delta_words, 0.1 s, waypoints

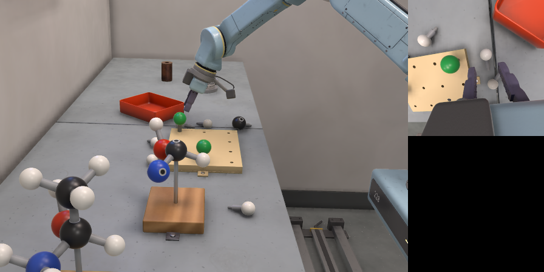R -32 401 1211, -39 92 -3, -3 2 100, 37. Base. Camera 475, 1 37 93, 100 -3 0

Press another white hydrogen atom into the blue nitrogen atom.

R left 3 down 12 away 6 tipaway 1 ccw 1 B500500500
